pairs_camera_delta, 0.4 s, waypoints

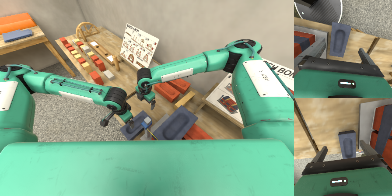R -10 26 616, 0 56 83, 71 58 -39, 110. L -122 119 554, 0 56 83, -70 -59 40, 110. Base. Head -1 56. Camera 738, 0 -56 -83

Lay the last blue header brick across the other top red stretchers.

R: position x=-6 y=+100 z=+85 rotation rx=-0.2 ry=+1.0 rz=+1.6 | L: position x=-11 y=+97 z=+87 rotation rx=+0.1 ry=+1.0 rz=+1.4 | base forward=+0 left=+0 turn_left=+0.0
